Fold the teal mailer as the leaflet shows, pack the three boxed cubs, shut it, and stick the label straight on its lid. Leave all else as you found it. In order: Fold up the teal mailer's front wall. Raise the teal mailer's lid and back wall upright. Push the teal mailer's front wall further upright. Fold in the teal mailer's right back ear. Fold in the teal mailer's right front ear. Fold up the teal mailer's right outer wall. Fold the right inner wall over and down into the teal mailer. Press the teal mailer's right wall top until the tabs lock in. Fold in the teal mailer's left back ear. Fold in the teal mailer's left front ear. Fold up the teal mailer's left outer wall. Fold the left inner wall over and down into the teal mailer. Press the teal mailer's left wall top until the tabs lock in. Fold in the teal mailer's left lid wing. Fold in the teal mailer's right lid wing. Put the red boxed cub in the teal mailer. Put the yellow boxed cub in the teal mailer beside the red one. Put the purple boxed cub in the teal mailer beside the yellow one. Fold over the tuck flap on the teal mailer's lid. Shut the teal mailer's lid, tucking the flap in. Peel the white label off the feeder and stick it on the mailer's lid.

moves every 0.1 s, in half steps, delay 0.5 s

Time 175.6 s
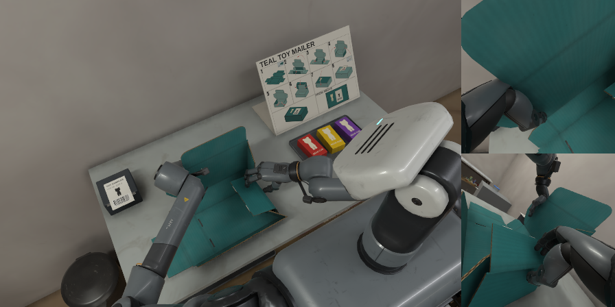C552 R506747405454588512414453517048t517515624i526579624m506579625r487541567e629695365 L449736400513599500539495408015t517475623i524443623m506444624r487445621e439688288

Rm500499499 Li501485499m500482500r499484499
Lt500504498m500488500
Ri500497500 Lt500498501i500496499r499494500
Lt499495502r500496500
Rm500501500 Lt499492504
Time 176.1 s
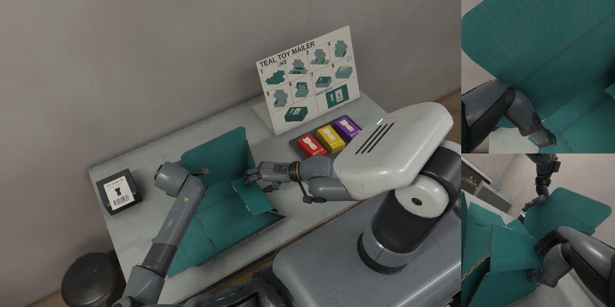C552 R506747405454588512414453517048t517515624i526579625m506578625r487540567e629695365 L449735400513599500539495408089t518516620i528410625m506412625r484412622e439688288

Lt499490505
Lt500489505
Lt500489504
Rt502503500m500501501r500501501 Lt500491503
hold
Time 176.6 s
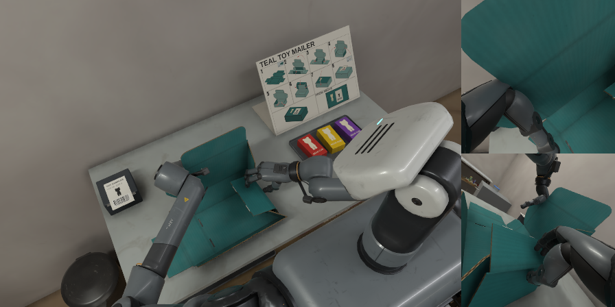C552 R506747405454588512414453517047t517515624i526579625m506577624r487540567e629695365 L449736400513599500539495408096t518525616i529395624m506393625r482394621e439688288

hold
Rr500501500 Lt500499500
Rm500499500 Lt500501500
Rt501503499 L497502497497498503500t500502499
L491502496493496506500t500503499
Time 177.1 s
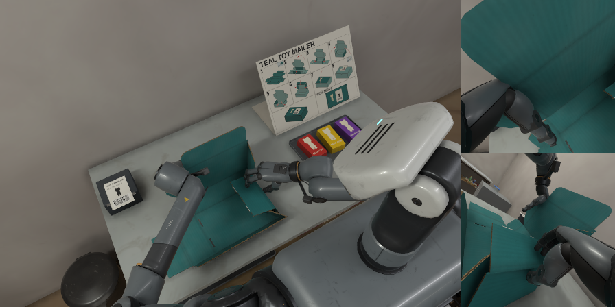C552 R506747405454588512414453517048t517515624i526579625m506579625r487540567e629695365 L449736400513599500539495408096t517509623i529395624m506393625r482393621e439688288

L487500495493494506500t500503499
Rt501502500 L485500495493494506500t500503499
L482500494493494506500
Rt501501500r500499500 L483500496493494504500t500502500
Rt501500500 L483498496493494504500
L485498495493496504500t500501500
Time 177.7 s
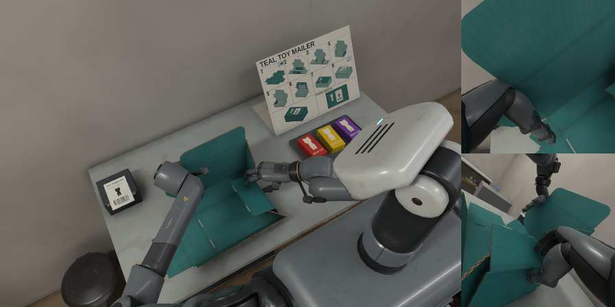C552 R507747405454588512414453517046t517516623i526578625m506579625r487541567e629695365 L448736400512599497541493409096t517509623i529395624m506393625r482393621e439687289

Rt500499501i500498500 L483498496493496504500
L480494494493494504500
L476484495494496501500
Ri500499500 L470474496493500497500
L469466497493500497500
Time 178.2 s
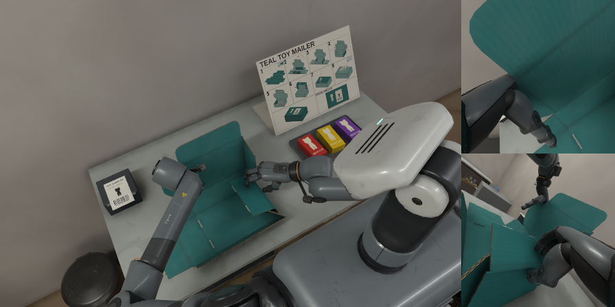C552 R506747405454588512414453517045t517517623i526578625m506579625r487540567e629695365 L443735399508599491546489412096t517513622i529395624m506393625r482393621e438686291

L468466495493500497500e482474504
L467464497495500497500
Rt500499500 L466466495495500495500
L468466495493500495500
L466466495493500497500
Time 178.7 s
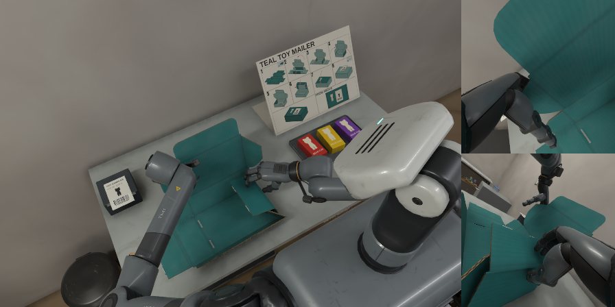C552 R506747405454588512414453517046t517516624i526578625m506579625r487540567e629695365 L436731397508599485549483414096t517513622i529395624m506393625r482393621e436682293

L467466497493500497500
Ri500499500 L469466497493500497500
Rt499500499i500499500 L479478499
Ri500500499
Ri500500499
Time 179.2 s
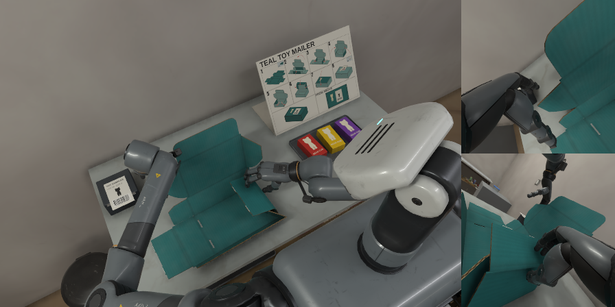C552 R506747405454588512414453517047t517515624i526578625m506579625r487540567e629695365 L428722395511597480548477416096t517513622i529395624m506393625r482393621e433677294

Ri500501500
Ri500500501 L503500495
Rt501500501 L518504463
L536506424502500500500
Ri500499500 L548508403504498501500
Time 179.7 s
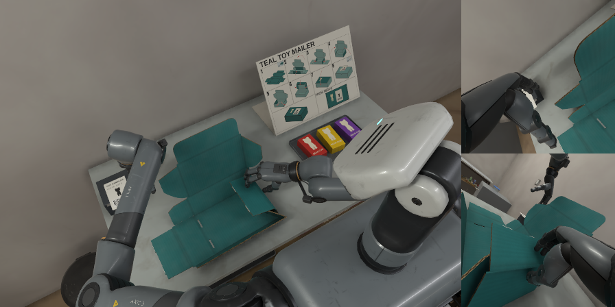C552 R506747405454588512414453517047t517515623i526578625m506579625r487540567e629695365 L422716395513596476548473417096t517513622i529395624m506393625r482393621e431673296

L552508402
L561514415e502496416
L571522433500500500500e506498437
L591534459498500502500
L609544482
